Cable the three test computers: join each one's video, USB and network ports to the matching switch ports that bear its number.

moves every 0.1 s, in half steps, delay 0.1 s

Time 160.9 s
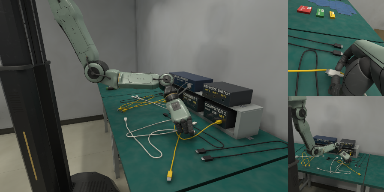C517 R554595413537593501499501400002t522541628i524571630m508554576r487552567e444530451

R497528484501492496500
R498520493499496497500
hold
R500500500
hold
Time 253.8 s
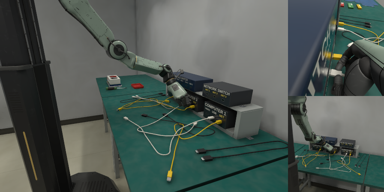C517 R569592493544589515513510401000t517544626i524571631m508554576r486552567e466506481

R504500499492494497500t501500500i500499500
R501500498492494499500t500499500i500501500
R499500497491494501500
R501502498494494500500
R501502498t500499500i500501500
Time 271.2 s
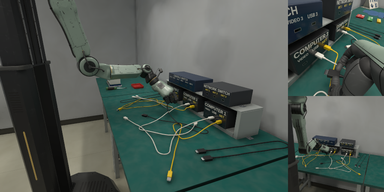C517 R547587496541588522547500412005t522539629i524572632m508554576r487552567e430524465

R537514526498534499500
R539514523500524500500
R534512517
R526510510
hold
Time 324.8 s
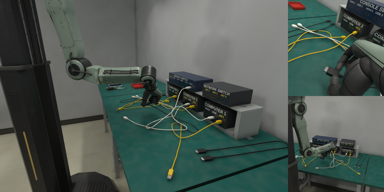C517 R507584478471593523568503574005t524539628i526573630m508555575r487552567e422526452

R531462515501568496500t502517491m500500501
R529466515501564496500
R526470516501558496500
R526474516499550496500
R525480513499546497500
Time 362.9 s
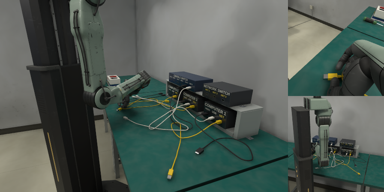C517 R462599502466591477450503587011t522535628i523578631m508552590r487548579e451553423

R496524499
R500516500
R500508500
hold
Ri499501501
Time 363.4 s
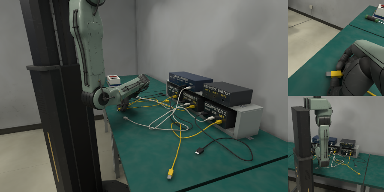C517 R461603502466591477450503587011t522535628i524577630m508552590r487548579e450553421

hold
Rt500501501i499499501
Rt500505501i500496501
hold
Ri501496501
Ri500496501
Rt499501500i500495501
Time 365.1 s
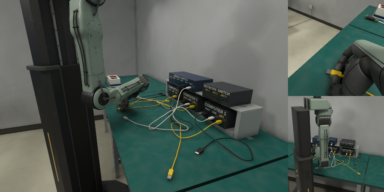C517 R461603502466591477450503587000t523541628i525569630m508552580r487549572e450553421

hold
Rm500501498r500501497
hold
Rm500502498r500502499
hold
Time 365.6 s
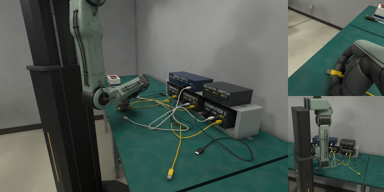C517 R461603502466591477450503587001t523541628i525569630m508553577r487551568e450553421

hold
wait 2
R503482499t503522487i504479486
R510458497500504500500t503521488i504480487
R531440479500518500500t502517491i503484490r500500499
R550436457499532502500t502513493i503487493m500500498r499501498
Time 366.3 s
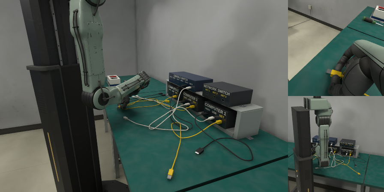C517 R463597501465591479453503588001t523541628i524569630m508554575r487552568e450553421

R561444444499538502500i503488493m500500499r500500499
R567454439499542502500t502515492i503486492
R569464440497542501500t502517491i502484490m500500501
R570468443497542501500r500500501
R572470443497542501500
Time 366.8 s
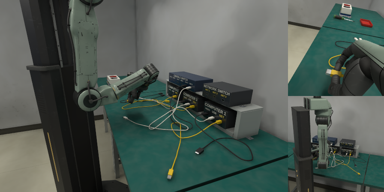C517 R481583486458591494490502599001t523541628i524569630m508554575r487552566e442552416

R573470441497544501500
R575470440498548499500
R576472438496552499500
R576474438496554499500
R575474440498554499500
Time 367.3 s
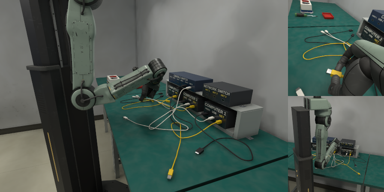C517 R501575471459590513536502593001t523541628i524569630m508554575r486552567e438552420

R573476441498554499500
R569478444496556499500
R564480447496556501500
R562480448496556501500
R560482452496556499500
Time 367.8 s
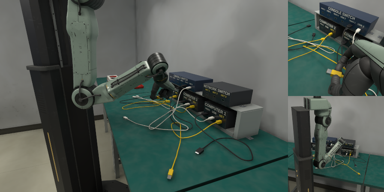C517 R521568456471590531578504562001t523541628i524569630m508554575r486552567e438552424

R558484453496556499500
R555486454496556501500
R554486458496558499500
R551488459498558499500
R547488460498556499500
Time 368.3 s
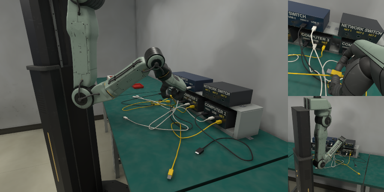C517 R537564444490591540599505513001t523541628i524569630m508554575r486552567e438552425

R543490463498556499500
R540492466498558499500
R538494467499558497500
R537494469498556495500
R536496471497556497500
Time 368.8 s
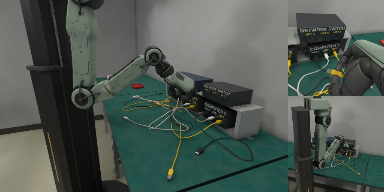C517 R549562434512591539592505460001t523541628i524569630m508554575r486552567e438552423

R536498473499556497500
R539498476499556497500
R544500478497556497500
R554502481497556497500
R564506487497556497500
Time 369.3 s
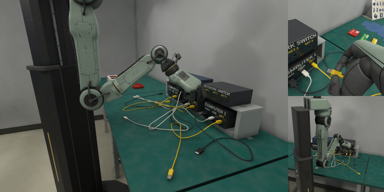C517 R561561427533591526558502419001t523541628i524569630m508554575r486552567e446553422

R572510495496548499500
R573512505498532499500
R564512511498516499500
R547510511498506499500
R528508510
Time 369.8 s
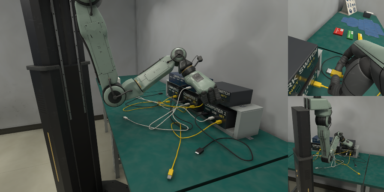C517 R580564426540591512529500404001t524541628i524569630m508554575r486552567e468551427

R513504505
Rt501516492i503485491
Rt501512494i502488493r500500499
Rt501507497i501492496m500500499
Rt501506497i501493496
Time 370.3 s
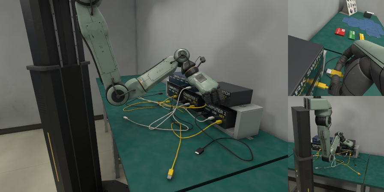C517 R583565427540591512529500404002t523541628i524569630m508554575r486552567e472551428

Rm500500501
Rt500507497m500500501r500500501
R508500503499498497500
R518500509497494497500
R520500509497494497500
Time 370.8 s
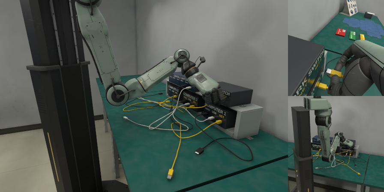C517 R584565428541590512530499405002t524541628i525569630m508554575r486552567e472551428

R515500506497496497500
R511500504499498497500
R509500503
R509500503
R511500504
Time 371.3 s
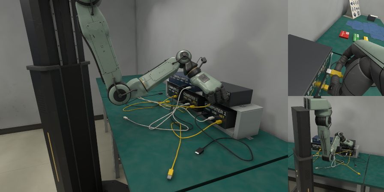C517 R588565429542590512533497406002t524541628i525569630m508554575r486552567e474550429

R509498503500504500500
R507498505501510498500t502508497i501492496
R507500505t503510496i501490495
R505500504500504500500t504512494i502488493
Rt504514494i503487492
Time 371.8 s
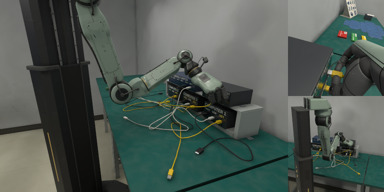C517 R589565430544589510528497404002t521541628i525569630m508554575r486552567e476550430

Rt504516493i503485491
Rt504517492i501484490
hold
Rt505519490i501481488
R508500503t505523487i501478485
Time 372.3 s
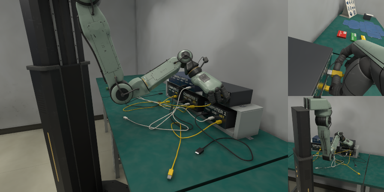C517 R589565430544589510527497404001t522542628i528569630m508554575r486552567e476550430

Rt506524486i502477484
R508500503t507526485i505475483
R509500503i505475483
hold
hold
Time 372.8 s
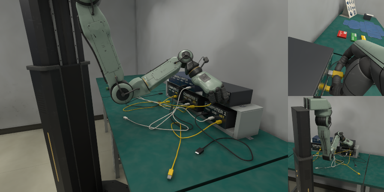C517 R589565430544590510528497404001t521542628i524570631m508554575r486552567e476549430

hold
hold
R501500503t507524486i505476483
R496500499t507523488i505477485
R491500497t506521489i504479486
R485500494t505521489i504480487
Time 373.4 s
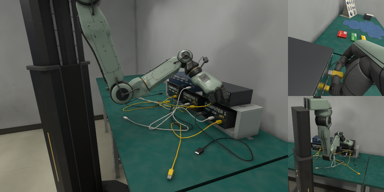C517 R589565430544589510528497404001t522541629i525569631m508554575r486552567e476550430

R483500494t503517491i503484490r500500499
R489500496t502513493i502488492m500500498r500501498
R496500499t501509496i501492495
Rm500500499r499500500
R500500500m500500501r500499501
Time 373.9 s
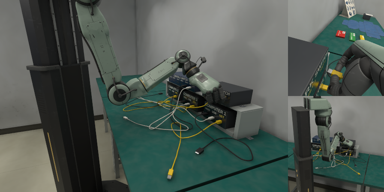C517 R586565429544589510528497404001t525541629i524569630m508555574r486553566e473550429

hold
hold
R504500501500496500500
R508500503498492499500
R506500502498492499500
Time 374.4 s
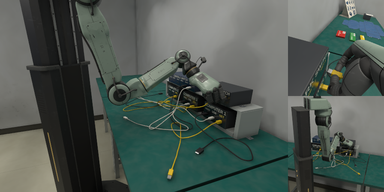C517 R586565429543590510529497404002t525541629i524569630m508555575r486552567e473550429

R504500501
R506498502501498498500
R509498503
R511500504
R511500504
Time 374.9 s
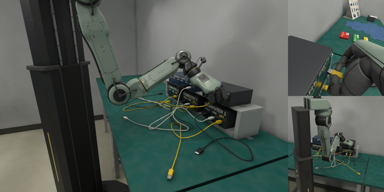C517 R588565430544589511533496406002t525541629i524569630m508555575r486552567e474550429

R508498501500506500500
R504498499500510500500m500500501
Rt501512494i502489494
Rt502514493i502488493
R503500499500502500500t503516492i503486492
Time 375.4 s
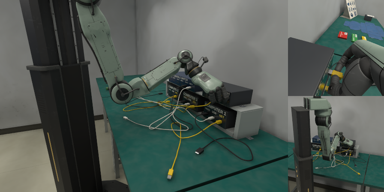C517 R590564430544589509528496404002t524541629i524569630m508555575r486552567e476550430

Rt503517491i504484491
Rt503519490i504483490
hold
R504500499t504525485i505478485
R506500500t504527484i505477484
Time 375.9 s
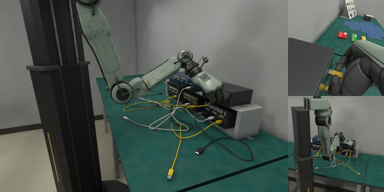C517 R590564430544589509528496404002t523541629i524569630m508555576r486552567e476550430

R508500503
R511500504
R516500504
R518498504
R519498507i505476483
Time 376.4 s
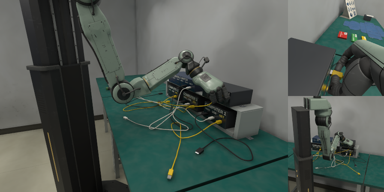C517 R591565430544589509527496404001t523541629i525569630m508555576r486552567e478549431

R521500508
R519500507
Rt505526483
hold
hold
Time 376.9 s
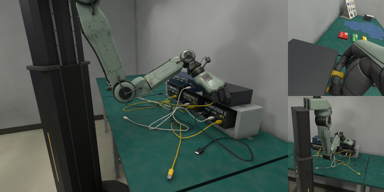C517 R593565431544589509527496404001t521542629i524569631m508555576r486552567e479549431

R506500502t503515492i503485492
R498498499500500500500t500501499i500498499
R496498501t500499500i499500500
R497500501t500499500i499501500
Rt500499500i500501500
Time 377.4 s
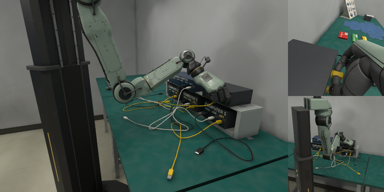C517 R592564431545589509527496404003t521541629i524570631m508555576r486552567e478549431

Rt500499500
Rt500496500i500503499
Ri500503499
Rt500498500i500503499
R494490498t501499500i500503500m500499506r500498505
